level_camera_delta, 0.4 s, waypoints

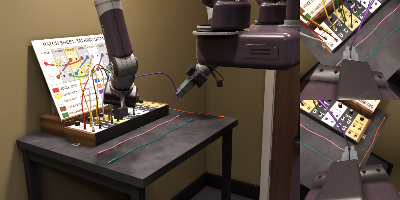R 112 306 1362, -67 72 15, -3 -22 97, 6. L -109 303 1068, -15 78 61, 99 17 2, 6. Base. Camera 409, -1 24 97, 100 3 0

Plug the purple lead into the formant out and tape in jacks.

R485500494491529515494 L501501515517474495494
